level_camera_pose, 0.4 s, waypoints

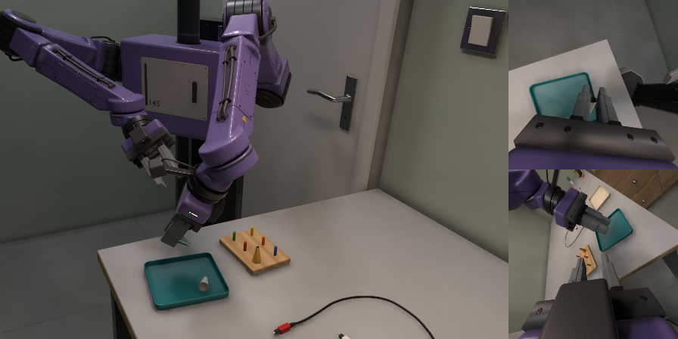R -149 394 854, 55 43 -72, -77 60 -23, 30. L -119 447 726, -46 86 22, 8 -21 97, 17. Camera 527, 3 39 92, 100 -7 0
R463598464555543428423560477030 L470612432454586522508479597017

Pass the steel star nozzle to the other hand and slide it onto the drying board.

R465600459555543428423559477030 L473609433433573513465453581012
